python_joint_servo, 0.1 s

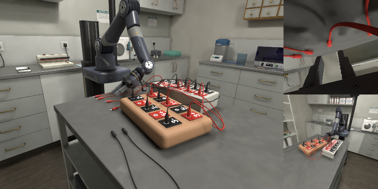R joints 0 59 88 -63 69 -33, 476 -181 897, -17 -83 -53, 98 -20 1, 30. Torso joints 549. Base. Camera 1148 -602 1170, -70 63 -34, 66 75 2
arm.servo_j([-0.009, 1.036, 1.541, -1.093, 1.209, -0.582])
arm.gripper.move(0.030)
torso.move(0.549)
base.move(0.000, 0.000, 0.000)

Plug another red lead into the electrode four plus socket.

arm.servo_j([0.042, 1.068, 1.525, -1.117, 1.191, -0.574])
